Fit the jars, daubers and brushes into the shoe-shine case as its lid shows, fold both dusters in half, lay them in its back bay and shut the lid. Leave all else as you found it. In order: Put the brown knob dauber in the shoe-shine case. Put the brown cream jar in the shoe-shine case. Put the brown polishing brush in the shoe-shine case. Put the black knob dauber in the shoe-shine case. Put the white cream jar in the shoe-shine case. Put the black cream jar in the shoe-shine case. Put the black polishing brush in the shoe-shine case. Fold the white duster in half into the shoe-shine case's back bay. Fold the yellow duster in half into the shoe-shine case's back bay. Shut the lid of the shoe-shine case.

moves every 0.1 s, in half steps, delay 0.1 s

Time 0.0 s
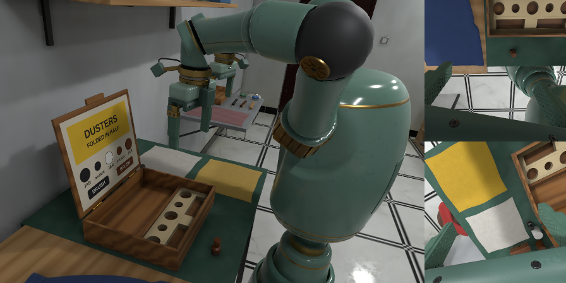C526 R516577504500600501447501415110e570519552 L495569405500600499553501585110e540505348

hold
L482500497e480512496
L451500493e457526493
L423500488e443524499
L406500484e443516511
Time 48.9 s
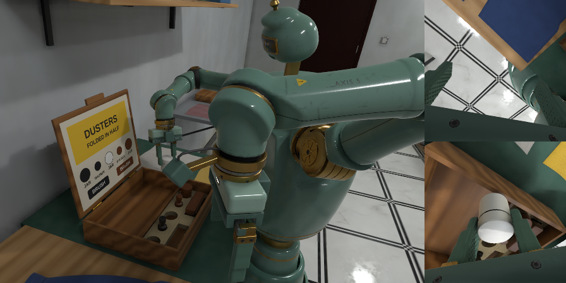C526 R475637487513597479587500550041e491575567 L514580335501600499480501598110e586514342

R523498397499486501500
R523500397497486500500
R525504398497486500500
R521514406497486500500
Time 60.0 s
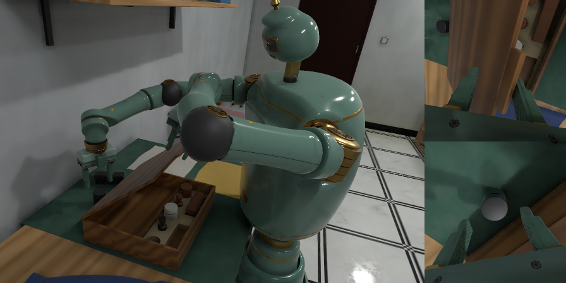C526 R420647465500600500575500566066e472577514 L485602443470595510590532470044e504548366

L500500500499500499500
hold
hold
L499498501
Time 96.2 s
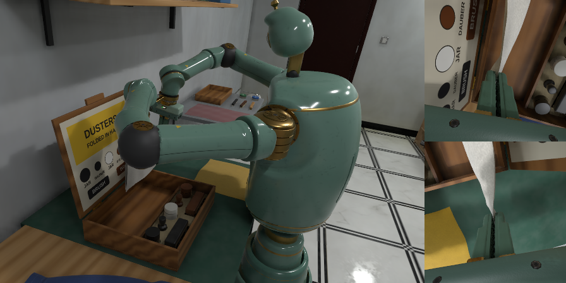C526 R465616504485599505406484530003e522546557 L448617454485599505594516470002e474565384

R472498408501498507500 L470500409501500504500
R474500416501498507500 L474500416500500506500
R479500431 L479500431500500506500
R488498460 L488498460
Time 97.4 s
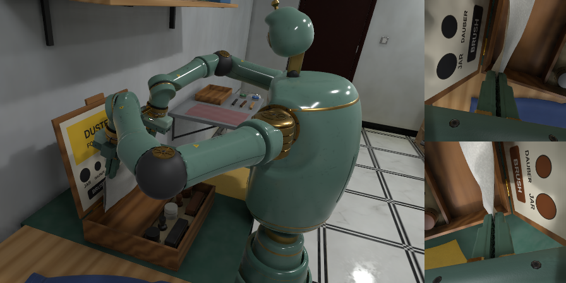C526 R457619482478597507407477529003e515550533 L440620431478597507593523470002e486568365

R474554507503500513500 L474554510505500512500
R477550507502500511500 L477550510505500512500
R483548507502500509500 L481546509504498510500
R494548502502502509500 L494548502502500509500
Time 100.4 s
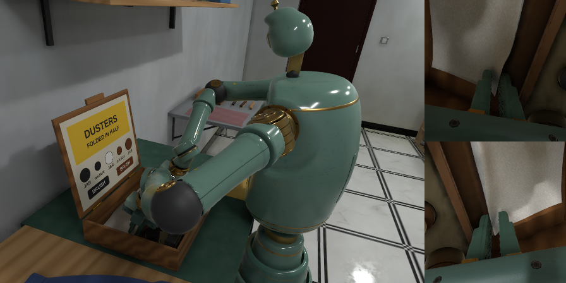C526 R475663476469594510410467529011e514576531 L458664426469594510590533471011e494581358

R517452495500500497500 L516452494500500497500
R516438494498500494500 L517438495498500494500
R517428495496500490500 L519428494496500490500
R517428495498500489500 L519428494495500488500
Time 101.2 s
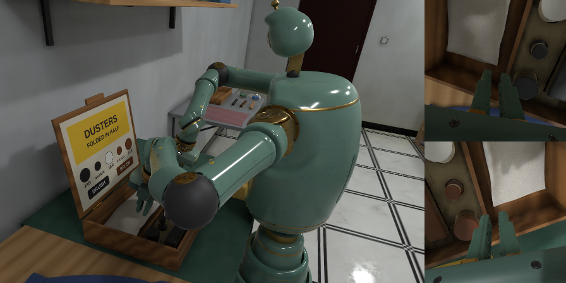C526 R482640474477597507408476530011e514561536 L465641423477597507592525470011e500573353

hold
hold
B494503506
B484507517
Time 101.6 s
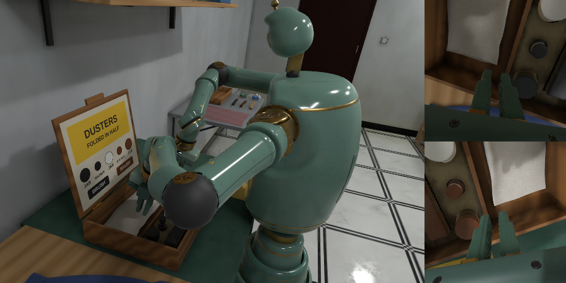C526 R482640474477597507408476530011e514561534 L465641423477597507592524470011e501573351

L504498496 B474511529
B465514538
B459516544
B458516545
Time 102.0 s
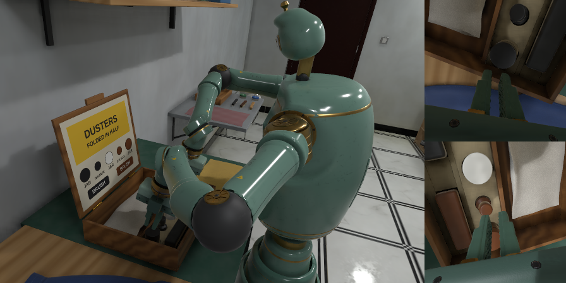C526 R489641458476597505406476522011e516561522 L476641406476597505594524478011e517573339

B461515542
B466514537
B475511527
B486506516
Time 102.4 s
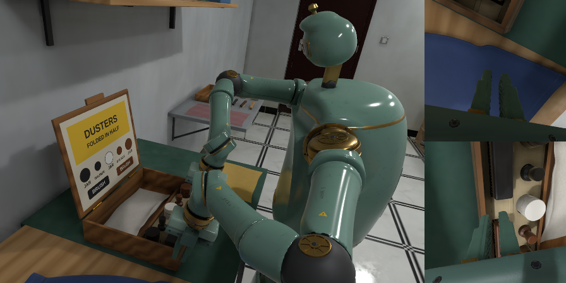C526 R504640434476597503404476511011e523561501 L497641381476597503596525489011e546573319

hold
hold
hold
hold
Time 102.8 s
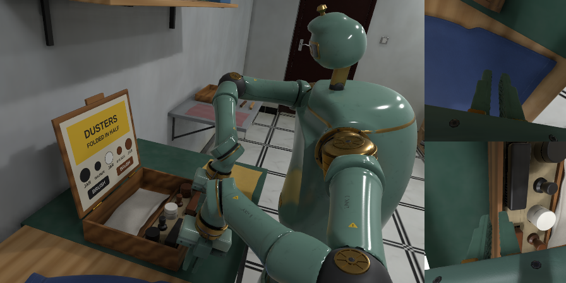C526 R507641430476597502403476508011e525561496 L502641376476597502597524492011e553573315

hold
hold
hold
hold
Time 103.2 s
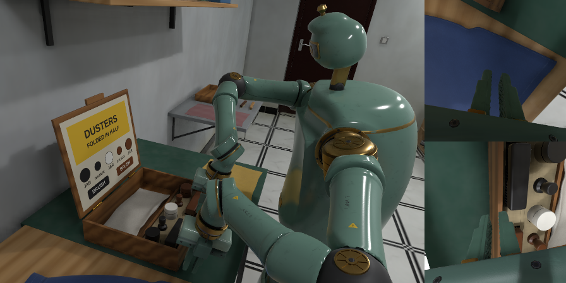C526 R507640429476597502403476508011e525561496 L502641376476597502597524492011e553573315

hold
R512500535499502499540 L508500533499502499540
R523502571499504496500 L516502569499504496500
R529504597498506494500 L521502596498506494500
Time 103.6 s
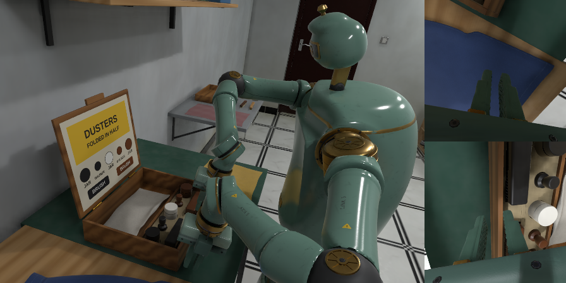C526 R509641434476597501403476509038e524561499 L503642380477597502597523491026e550574316

R532504605499506493500 L523502605498506494500
R534504608499506493500 L525502606498506494500
R534504608499506493500 L525504606499506493500
R537504611500506494500 L524504609499506493500
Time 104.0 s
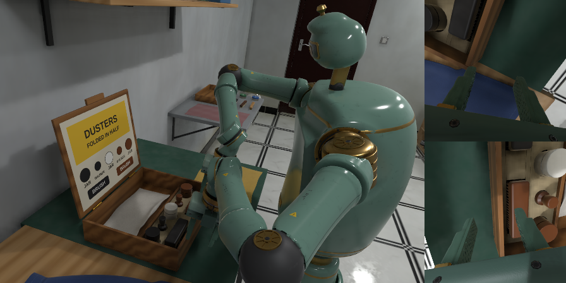C526 R516642459481598500403481514051e526558525 L508642406482598501597518486051e526581334

R536504610500506494500 L524502609498506494500
R536504610501506492500 L526502608499506496500
R536504610501506492500 L525502606500506494500
R536504610499508493500 L525504606499506493500
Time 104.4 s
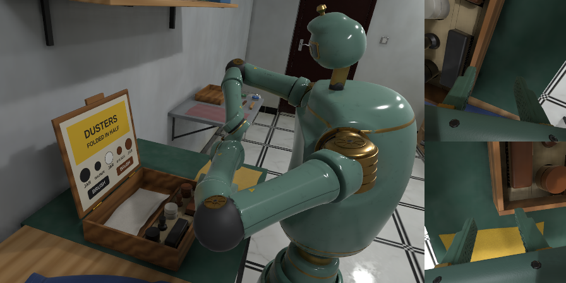C526 R523642479485599500403486517051e532557542 L512643427485599501597515482051e513583352

R534504608499508493500 L525504606499508493500
R534504608500506494500 L523502608500508494500
R536502610502506493500 L524502609500506494500
R536502607501506492500e610516585 L525502606500506494500
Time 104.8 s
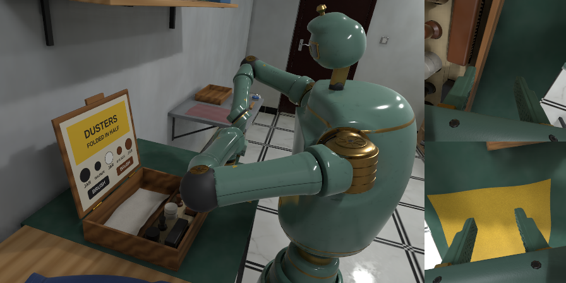C526 R531643505490600500403491523051e554557568 L518644453491600500597509477051e505584384

R534504608499506493500e625532581 L526502608502506493500
R536506610500506494500e635540568 L526502608502506493500
R536504610502506493500e637540552 L523502608502506493500
R536504610502506493500e632534535 L523502608502506493500
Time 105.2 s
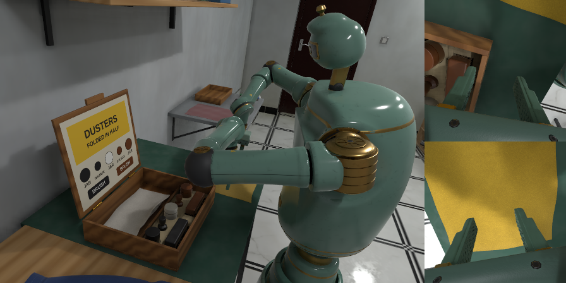C526 R537644525495600499404495527051e575563580 L522645473495600499596505473051e506585401

R536504607502506493500 L523504605500506494500
R531502595500506494500 L518502593502506496500
R524502578500506494500 L515502575503506497500
R514502546 L509500543503502497500
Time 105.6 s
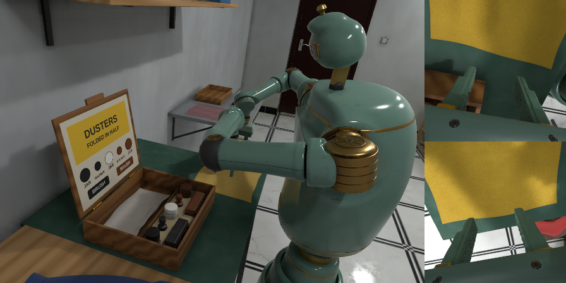C526 R544645547499600499405499531051e600569586 L526646495499600499595500469051e513586423

hold
L496500498503500500500
hold
R501504501 L500504500
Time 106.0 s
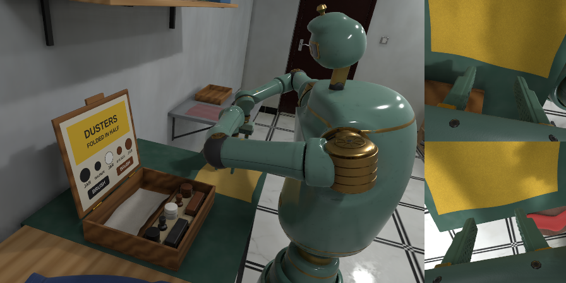C526 R545645550500600500405500532051e605570585 L527646498500600500595500469051e516587427

R501528501 L499530501
R503558500 L497558500
R500576500 L497576500
R501580499e469518498 L500580500
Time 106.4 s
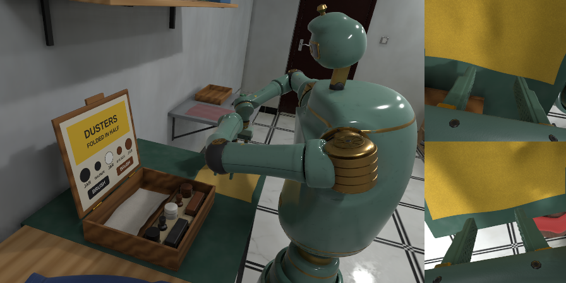C526 R545654551501600500405501532051e603570585 L527654498500600500595500468051e517591427

R503568500 L500568500
R503550500 L500550500
R500530500 L500532500
R500520500 L501520499
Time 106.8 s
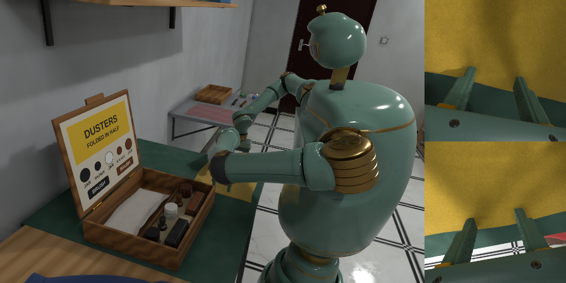C526 R545668551500600500405501531051e596574585 L527669498500600500595500468051e522600428

R500510500 L501510499
hold
hold
R500504500 L501504501
R500502497500500500490 L501504501500500500490
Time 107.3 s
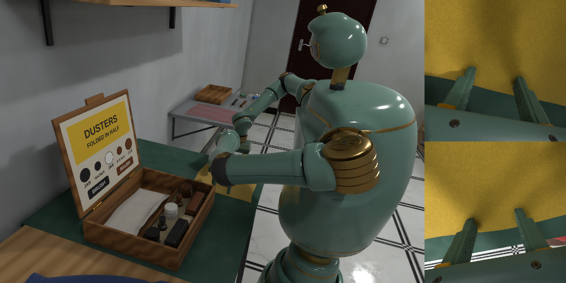C526 R545668551500600500405500531051e596574585 L527669498500600500595500468051e522601428

R500502497500500500490 L503504503500500500490
R500502497500500500490 L503504503500500500490
R500502497500500500490 L503504503
R499502499500500500490 L501504504503500500490
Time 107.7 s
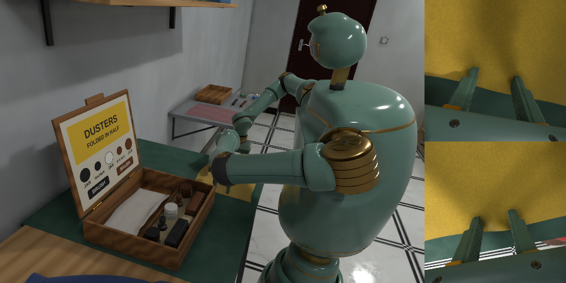C526 R545668550500600500405500531033e595574585 L527669498500600499595500468042e522601428

R497502497500500500490 L501504504503500500490
R497502497499502501490 L500504503500500500490
R499502496499500501490 L500504503500500500490
R500502497500500500492 L500504503500498500490
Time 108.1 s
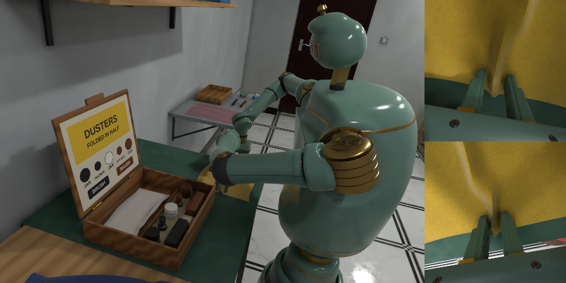C526 R545668550500600500405500532014e595574585 L527669499500600500595500468023e523601429

R499502499500500500493 L500504503500498500490
L501504501500500500492
R500502500499500499495 L501504501503500500493
R500500500 L500502500
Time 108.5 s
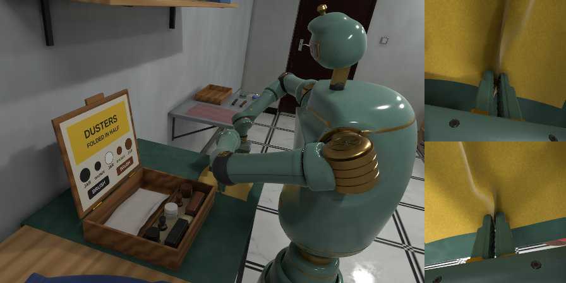C526 R545668549500600500405500532003e595574585 L527669499500600500595500468005e523601429

R500488500500500500500 L500488500500500500500
R500470500 L500472500
R501450499 L501452499500500500495
R503440497 L502442496
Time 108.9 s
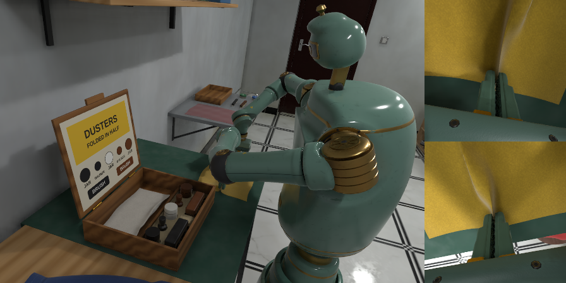C526 R545663550500600500405500532003e598573585 L527664499500600500595500468002e521598429

R500460497 L500460497
R500486500 L500486500
hold
hold
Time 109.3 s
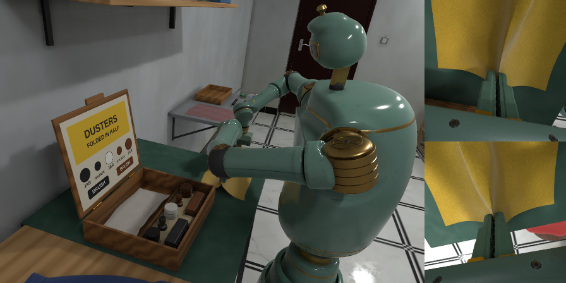C526 R545657549500600500405500532003e600572585 L527659499500600500595500468002e519595428

R493466501 L491464492
R483434502501500501500 L478430487501500501500
R475414498500498503500 L474412488500500503500
R472408493 L475408493
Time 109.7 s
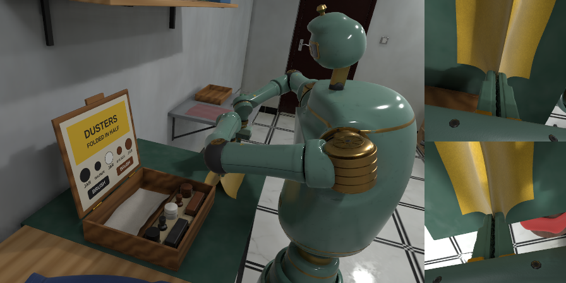C526 R542648550499600500405499532003e602571585 L524649498499600501595501468002e517590427

R471404491501500501500 L475404496499500501500
R469404490 L471404494500500503500
R461408483501498501500 L464410486e487446488
R453416474501498501500e448464495 L456418477500498503500e484452479
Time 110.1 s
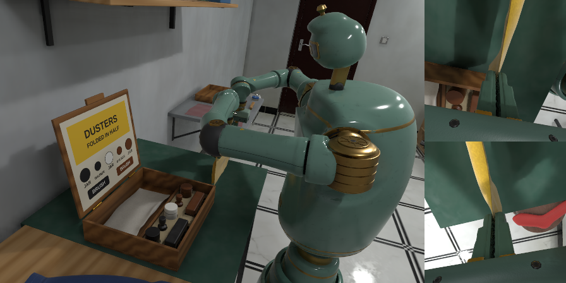C526 R536628548498600501405497531003e600567586 L518629497497600501595503469002e513577425

R442436458501500504500 L441438464501498504500
R430458445501500504500 L430460448502500506500
R425480436501500504500 L424480439502500506500
R422492433502500506500 L423492434501500504500
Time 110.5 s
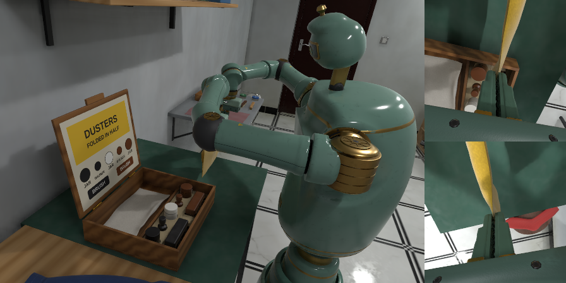C526 R522616538495600502405495531003e585560583 L505617488494600503595506469002e508569417

R425498433501500507500 L423498434500500506500
R425498433501500507500 L425500436501500507500
R425500433501500507500 L425498436
R423500432 L423498434502500506500
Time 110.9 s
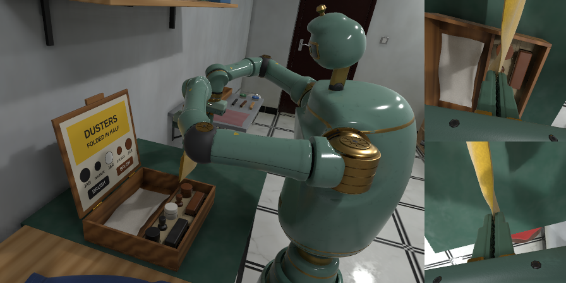C526 R506616524492600504405491531003e564556575 L488616474491600503595510469002e504570403

R422500433500500506500 L423500434502500506500e496520447
R422500433501500507500 L422500433501500507500
R423500432502500509500 L423498434501500507500
R423500432501500507500 L423498434501500507500
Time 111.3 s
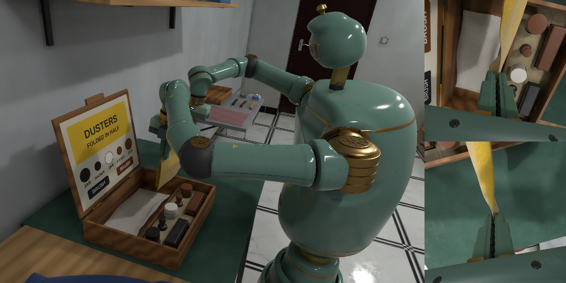C526 R487616507488599505406487531003e543555558 L470616457487599505594514469002e503574389

R422500433501500507500 L425498433502498506500
R422500433501500507500 L423498434502498506500
R422498433501498507500 L423498434501500507500
R423500434501498507500 L425498436501500507500
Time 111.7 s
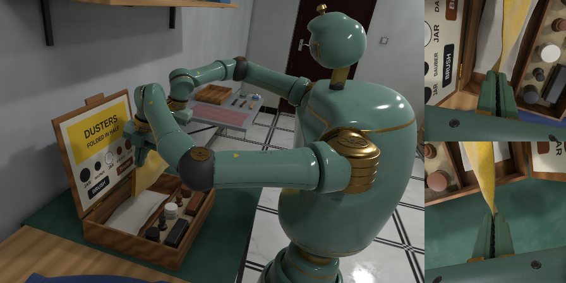C526 R473616494485599506406484531003e534556545 L455616444484599506594517470002e503576384

R431500441501500507500 L433498442502500506500
R442500450501500507500 L442500450501500504500
R465500472 L468498473
R488500492501500504500 L491498492500500503500
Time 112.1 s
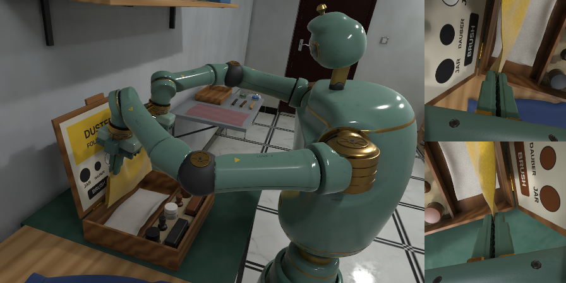C526 R459616482481598506407480530003e526558524 L441617432482598507593520470002e504576381

hold
hold
hold
hold
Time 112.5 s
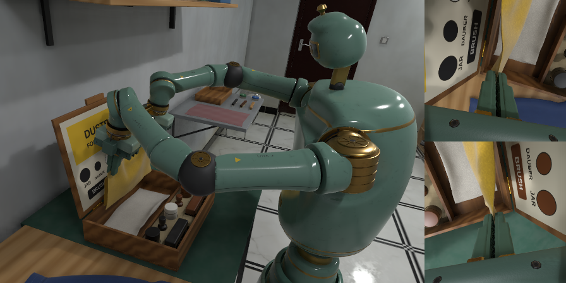C526 R458616482480598506407479530003e526558524 L441617432480598506593521469002e504576381

R488522505502500506500 L490520506502500506500
R478546509504500510500 L480544510505500512500
R474556510503500513500 L474556510503500513500
R474552510503500513500 L473552508503500513500
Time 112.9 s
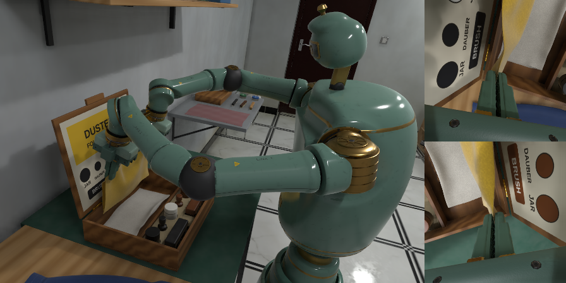C526 R455622483476597508408475530003e526561523 L438623433476597508592525470002e504579381

R477548507502500511500 L475548508505500512500
R481546506504500510500 L480546507504498510500
R496546501 L496546501502498509500
R514546495501500504500 L513548497
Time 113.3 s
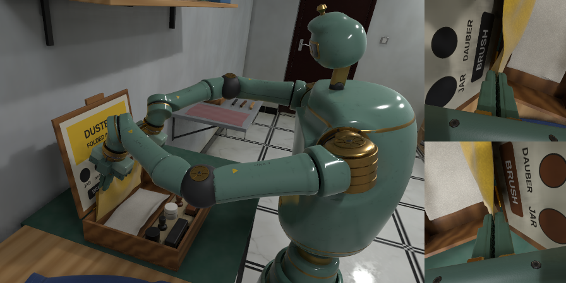C526 R451634485469594511410467529003e525569522 L434635435468594510590533471002e506587382

R529544490 L529546490
R538544488 L538544488501500501500
R540544488 L539542487
R540542488 L539544487
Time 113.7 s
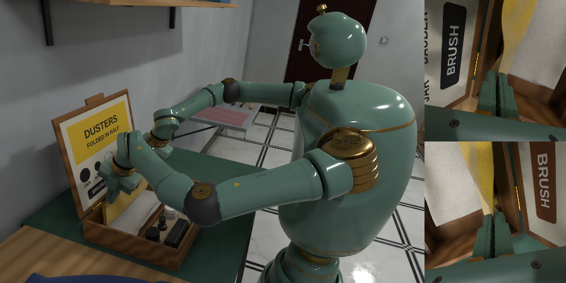C526 R458644482468594511411466529003e526574526 L441645432467594511589535471002e509594375

R540542488 L539544487
R540544488 L541544485
R539544487 L539542487
R539542487 L540542488
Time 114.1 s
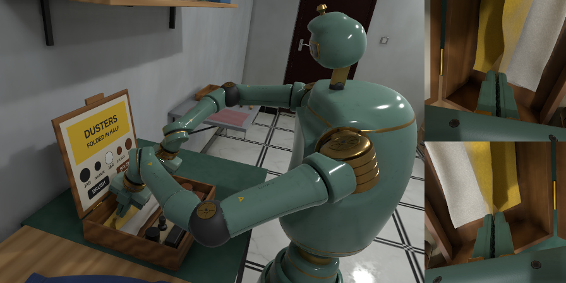C526 R466654480468594510411466529003e527578528 L449654430467594511589535471002e512600368

R538540488 L538542488
R535538488 L533538489
R526532490500500497500 L525532492500500497500
R519526494 L517526495499500496500
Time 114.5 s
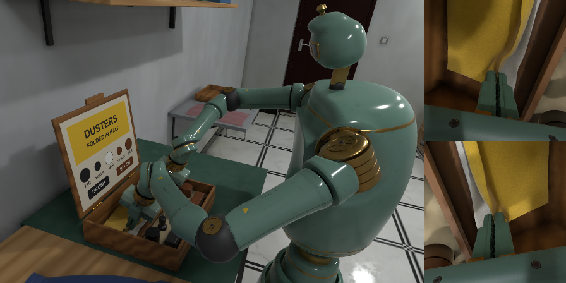C526 R473661477468594510410466529003e528582528 L456662428467594511589534471002e515603365

R509514498499500499500 L510514496
L504504499
hold
hold
R503498500500500500514 L500498500500500500514
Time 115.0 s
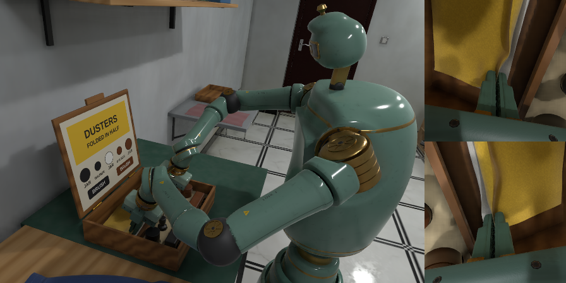C526 R474664477469595510410468529003e528584528 L457665427469595510590533471002e516605364

R503496500500500500509 L503498500500500500509
R503496500 L503496500
R504494499 L504492499
R510484496 L510482496
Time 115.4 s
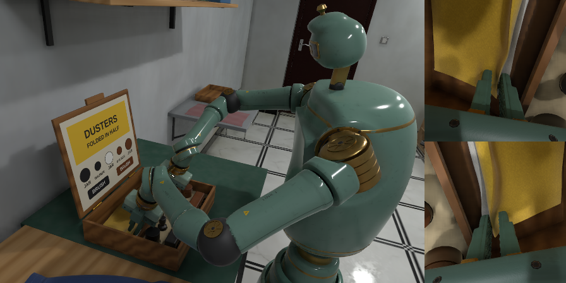C526 R475664477469595510410468529012e528584528 L457665427469595510590533471011e516605364

R514472495 L516470494
R517460495 L520456493
R517448495500500497500 L519444494499500496500
R520432496499500493500e499464514 L517426495496500493500
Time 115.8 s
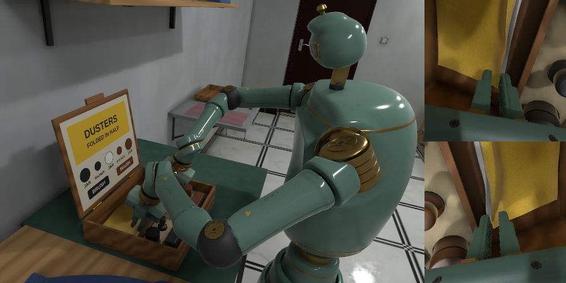C526 R477658476469595510410467529012e528580530 L460659426469594510590533471011e517602361

R524418497496500490500 L514410501496500493500
R532412515496500490500 L498400515499502499500
R540414534498500491500 L480398531502502509500
R546422552 L466400543506500516500
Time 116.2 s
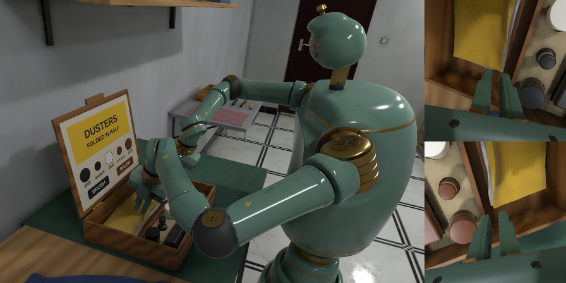C526 R482642477474596508408473530012e529570535 L462640427472595509591530470011e513593360

R549428561500500497540 L459402553507500520540
R551432567500500497500 L454404554507500523540
R552432568 L454404554508500525540
R551432567 L454406554508500525540
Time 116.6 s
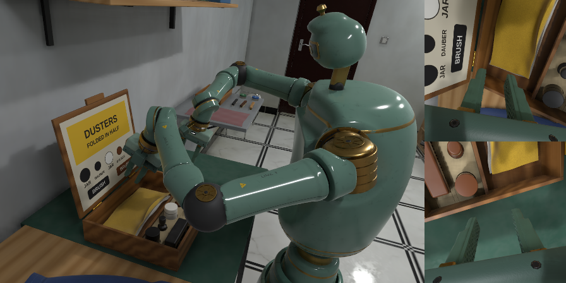C526 R494624491476597507408475530052e539558553 L452617439457589514585545472051e507583370

R550434565 L454404554510500526540
R543442558 L456406553510500526528
R537452548 L454404554507500526500
R522472528 L454404554507498526500
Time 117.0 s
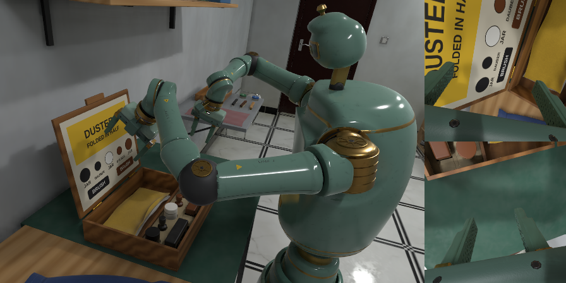C526 R502613503476597507408475530052e549552563 L443600449443580519576560475108e504578377

L456406553508500525500
L460418546509500522500
L468432536507500520500
L483458523
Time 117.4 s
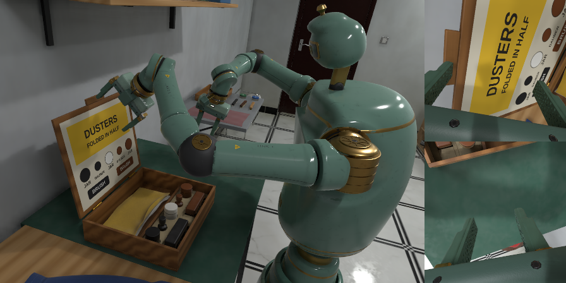C526 R505609506477597507408476530052e553550566 L433580460431569522565572479108e503569389

L497484508502500506500
hold
hold
L499500499
